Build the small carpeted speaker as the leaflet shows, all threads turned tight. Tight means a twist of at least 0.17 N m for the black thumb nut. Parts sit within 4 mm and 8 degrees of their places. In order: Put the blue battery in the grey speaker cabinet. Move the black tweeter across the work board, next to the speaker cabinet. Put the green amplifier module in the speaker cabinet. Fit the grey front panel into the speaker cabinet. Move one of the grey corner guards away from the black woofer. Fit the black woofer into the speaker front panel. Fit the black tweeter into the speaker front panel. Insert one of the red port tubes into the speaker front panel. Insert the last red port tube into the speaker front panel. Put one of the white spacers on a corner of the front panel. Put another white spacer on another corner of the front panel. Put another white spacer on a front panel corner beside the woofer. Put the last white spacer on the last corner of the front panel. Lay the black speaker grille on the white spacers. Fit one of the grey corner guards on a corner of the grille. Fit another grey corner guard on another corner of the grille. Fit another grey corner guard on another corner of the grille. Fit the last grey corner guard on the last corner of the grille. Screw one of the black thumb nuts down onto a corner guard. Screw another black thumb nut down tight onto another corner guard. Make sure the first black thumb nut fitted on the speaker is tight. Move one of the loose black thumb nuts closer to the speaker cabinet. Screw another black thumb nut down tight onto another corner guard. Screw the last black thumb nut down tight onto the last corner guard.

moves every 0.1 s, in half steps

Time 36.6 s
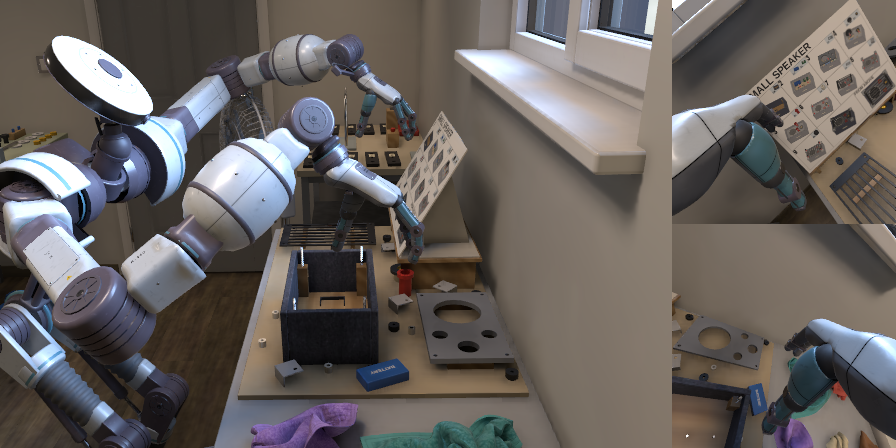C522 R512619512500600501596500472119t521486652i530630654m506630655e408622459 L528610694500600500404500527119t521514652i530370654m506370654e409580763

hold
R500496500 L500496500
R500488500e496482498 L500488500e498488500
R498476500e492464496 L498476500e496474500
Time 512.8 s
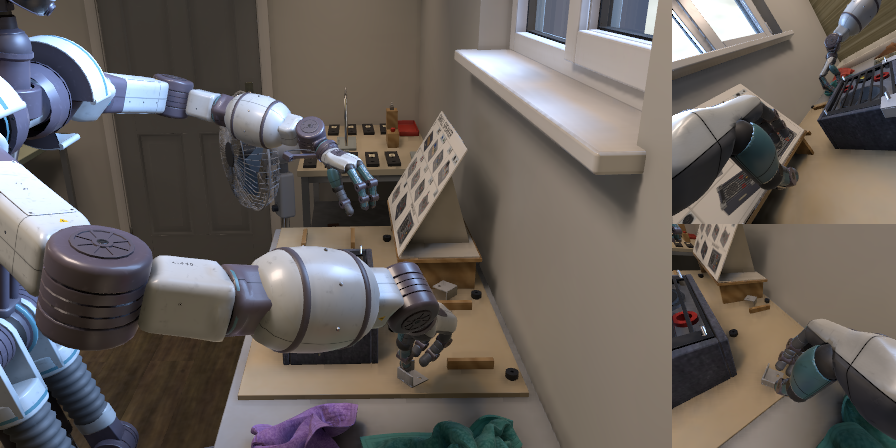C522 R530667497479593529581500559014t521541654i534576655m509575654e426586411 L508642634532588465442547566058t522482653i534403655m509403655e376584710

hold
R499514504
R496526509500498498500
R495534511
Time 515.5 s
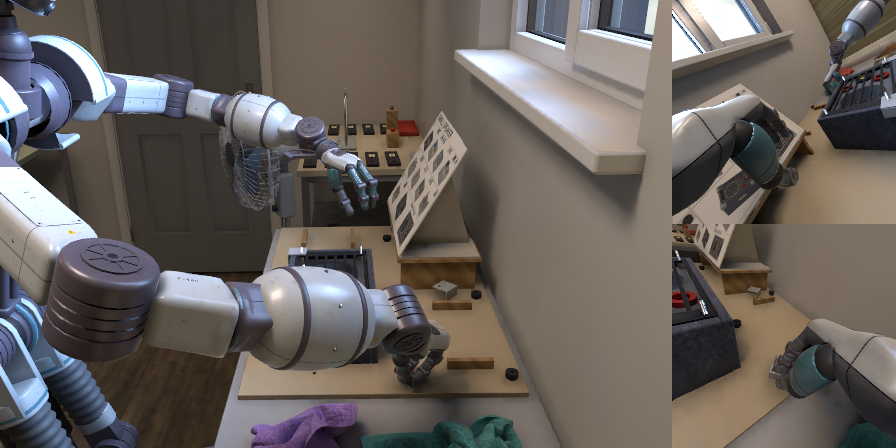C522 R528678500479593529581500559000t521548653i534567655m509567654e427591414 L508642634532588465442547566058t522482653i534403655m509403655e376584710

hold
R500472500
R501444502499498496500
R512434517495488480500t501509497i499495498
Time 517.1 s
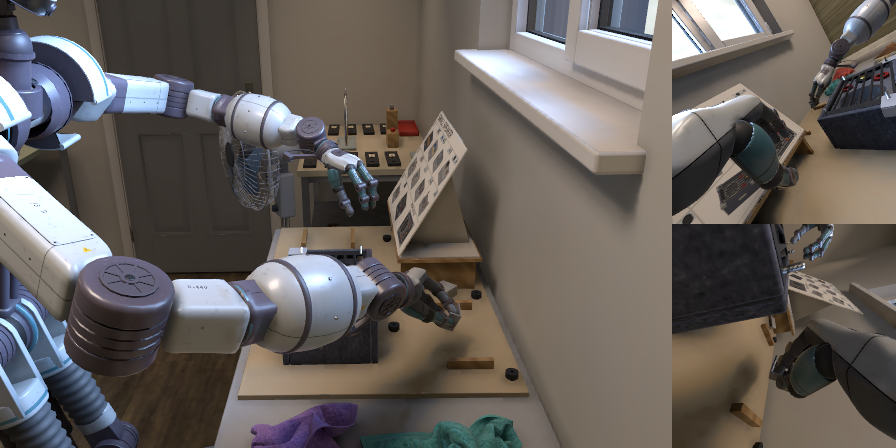C522 R549663526575565514501479598000t521548653i533567655m508567654e429601420 L508642634532588465442547566058t522482653i534403655m509403655e376584710

R525512533484476457500e470622548
R526518535482476456500e468628564
R529530532483478459500e471618573
R528542530485480461500e476598579
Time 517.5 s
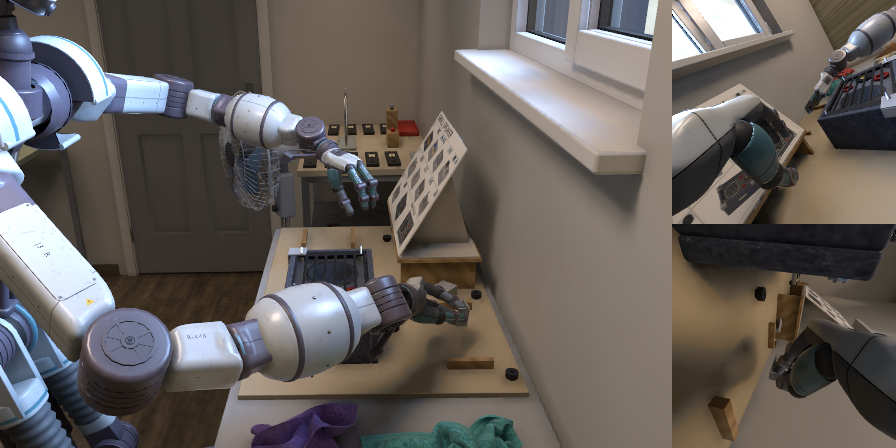C522 R556666533588543521480493598000t521548653i533567655m508567654e422626432 L508642634532588465442547566058t522482653i534403655m509403655e376584710

R517552521488486472500
R508552510
R502538500t501510496m500496498
R498522500t500508497i499495498m500497499
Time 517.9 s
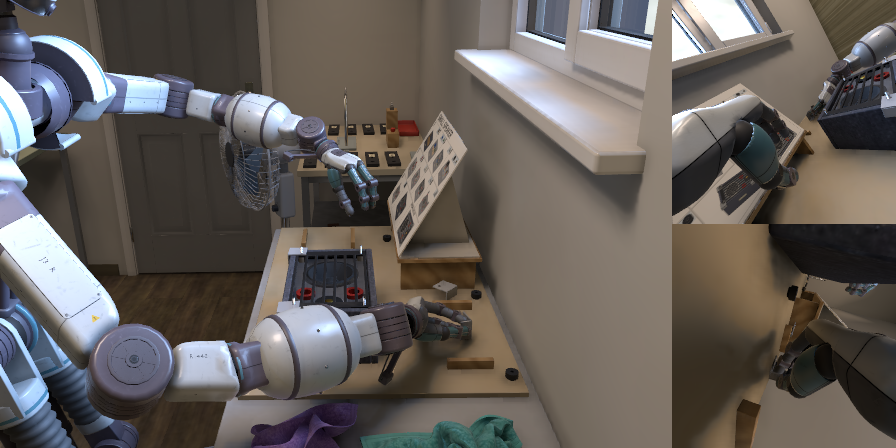C522 R557676535590536524475498597000t521548653i533567655m508567654e419637443 L508642634532588465442547566058t522482653i534403655m509403655e376584710

R500506500
hold
Ri500496498
hold
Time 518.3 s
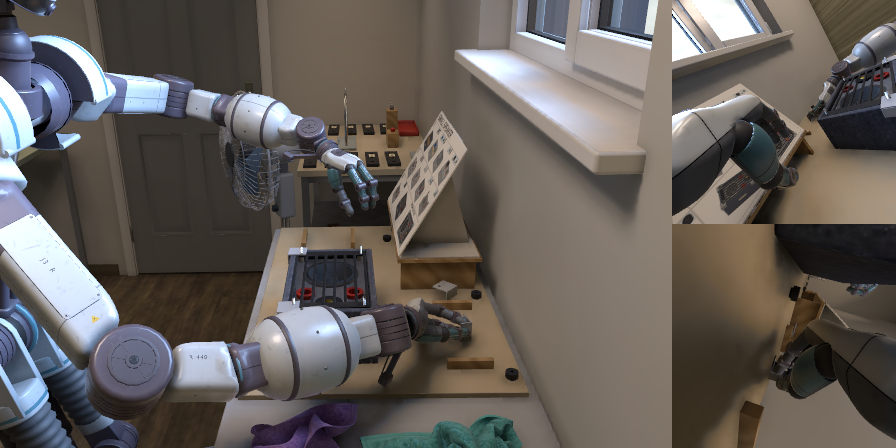C522 R557676535590536524475499597000t521548653i534566654m509568654e419638443 L508642634532588465442547566058t522482653i534403655m509403655e376584710

R500500500
hold
hold
R500504500
R500506500
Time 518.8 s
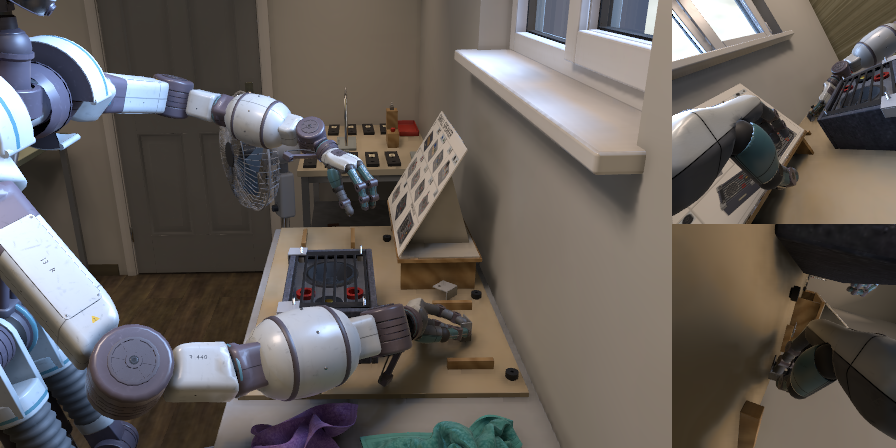C522 R558676535590536524475499597000t521548653i534566654m509568654e419638444 L508642634532588465442547566058t522482653i534403655m509403655e376584710

hold
hold
Ri499496499m500497498
Rt500504499i499498499m500498499
